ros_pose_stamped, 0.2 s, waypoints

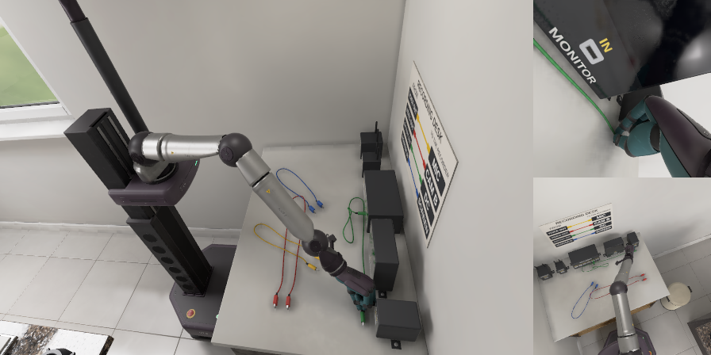R 755 -316 17, 7 -48 -87, 99 -8 13, 0, tips 15 40 124, 16 53 126, 6 43 74, -10 40 66, -22 39 60. Base. Camera 695 -692 911, -24 70 -68, 97 16 -18
pose: {position: {x: 0.7549, y: -0.3163, z: 0.0171}, orientation: {x: 0.722, y: 0.645, z: -0.137, w: 0.210}}
gripper: {position: 0.0000}
thumb: {thumb_x: 0.0151, thumb_y: 0.0397, thumb_z: 0.1244}
index: {index_x: 0.0165, index_y: 0.0528, index_z: 0.1255}
middle: {middle_x: 0.0060, middle_y: 0.0434, middle_z: 0.0739}
ring: {ring_x: -0.0098, ring_y: 0.0401, ring_z: 0.0659}
little: {little_x: -0.0216, little_y: 0.0388, little_z: 0.0595}
base: {forward: 0.0000, left: 0.0000, turn_left: 0.000}

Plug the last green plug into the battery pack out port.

pose: {position: {x: 0.7552, y: -0.3182, z: 0.0171}, orientation: {x: 0.722, y: 0.647, z: -0.136, w: 0.206}}
thumb: {thumb_x: 0.0160, thumb_y: 0.0484, thumb_z: 0.1217}
index: {index_x: 0.0178, index_y: 0.0446, index_z: 0.1226}
middle: {middle_x: 0.0060, middle_y: 0.0434, middle_z: 0.0711}
ring: {ring_x: -0.0098, ring_y: 0.0401, ring_z: 0.0630}
little: {little_x: -0.0206, little_y: 0.0399, little_z: 0.0575}
base: {forward: 0.0001, left: 0.0001, turn_left: 0.000}
